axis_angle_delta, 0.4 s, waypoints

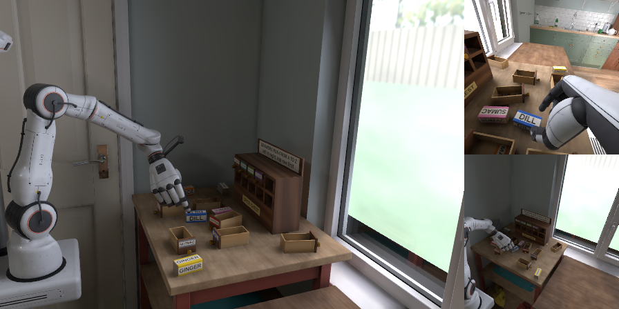R 567 44 67, 46 -10 -88, -22 -98 -1, 24, tips 21 35 176, 21 98 178, 9 62 105, -14 57 94, -31 56 84. Base. Camera 192 -1229 600, 39 89 -25, 92 -39 3

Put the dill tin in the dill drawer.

position: -0.2 0.0 -2.5; rotation: -0.70 0.15 0.70 0.6; thumb: -0.1 0.0 0.1; index: 0.0 0.0 0.0; middle: 0.0 0.0 0.0; ring: 0.0 0.0 0.0; little: 0.0 0.0 0.0
base: 0.0 0.0 0.0
